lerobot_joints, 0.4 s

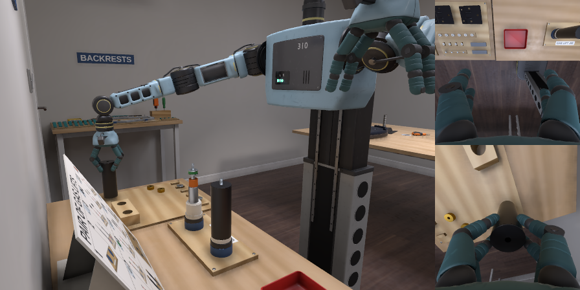R joints 71 38 -84 34 86 -75 15, 584 -433 120, 0 0 -100, 94 -33 0, 25, tips 20 -19 129, 19 22 130, -19 24 131, -19 -23 131. L joints -37 86 67 126 106 -115 127, 321 370 412, 0 0 -100, 0 -100 0, 112, tips 19 66 131, 19 -66 131, -19 -66 131, -19 66 131. Torso joints 775. Base. Camera 758 632 416, -50 -84 -21, -86 51 0
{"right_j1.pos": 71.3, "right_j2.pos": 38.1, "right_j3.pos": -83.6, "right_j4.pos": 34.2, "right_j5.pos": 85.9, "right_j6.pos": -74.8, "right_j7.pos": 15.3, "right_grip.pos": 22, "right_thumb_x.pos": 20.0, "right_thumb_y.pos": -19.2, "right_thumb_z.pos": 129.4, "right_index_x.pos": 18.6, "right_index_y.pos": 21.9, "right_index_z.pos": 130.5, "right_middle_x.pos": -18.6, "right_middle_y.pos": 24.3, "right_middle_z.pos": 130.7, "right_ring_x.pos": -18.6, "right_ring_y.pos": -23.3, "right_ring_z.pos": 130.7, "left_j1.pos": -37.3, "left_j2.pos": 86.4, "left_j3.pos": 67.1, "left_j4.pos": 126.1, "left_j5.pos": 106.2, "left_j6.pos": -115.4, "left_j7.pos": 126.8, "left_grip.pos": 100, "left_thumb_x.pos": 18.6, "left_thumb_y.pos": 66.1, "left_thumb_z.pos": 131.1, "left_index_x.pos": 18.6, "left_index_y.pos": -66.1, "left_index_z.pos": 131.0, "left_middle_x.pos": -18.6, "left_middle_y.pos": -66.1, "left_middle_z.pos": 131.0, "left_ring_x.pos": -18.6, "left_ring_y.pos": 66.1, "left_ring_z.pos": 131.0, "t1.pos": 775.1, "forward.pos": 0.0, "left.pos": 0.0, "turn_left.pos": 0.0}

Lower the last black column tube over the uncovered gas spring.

{"right_j1.pos": 72.1, "right_j2.pos": 39.6, "right_j3.pos": -83.5, "right_j4.pos": 37.0, "right_j5.pos": 85.5, "right_j6.pos": -75.9, "right_j7.pos": 16.6, "right_grip.pos": 9, "right_thumb_x.pos": 18.2, "right_thumb_y.pos": 2.6, "right_thumb_z.pos": 119.5, "right_index_x.pos": 18.6, "right_index_y.pos": -14.3, "right_index_z.pos": 111.0, "right_middle_x.pos": -18.6, "right_middle_y.pos": -13.4, "right_middle_z.pos": 110.8, "right_ring_x.pos": -18.6, "right_ring_y.pos": 13.9, "right_ring_z.pos": 110.9, "left_j1.pos": -37.3, "left_j2.pos": 86.3, "left_j3.pos": 67.1, "left_j4.pos": 126.2, "left_j5.pos": 106.1, "left_j6.pos": -115.4, "left_j7.pos": 126.8, "left_grip.pos": 100, "left_thumb_x.pos": 18.6, "left_thumb_y.pos": 66.1, "left_thumb_z.pos": 131.1, "left_index_x.pos": 18.6, "left_index_y.pos": -66.1, "left_index_z.pos": 131.0, "left_middle_x.pos": -18.6, "left_middle_y.pos": -66.1, "left_middle_z.pos": 131.0, "left_ring_x.pos": -18.6, "left_ring_y.pos": 66.1, "left_ring_z.pos": 131.0, "t1.pos": 775.3, "forward.pos": -0.1, "left.pos": -0.2, "turn_left.pos": 0.0}
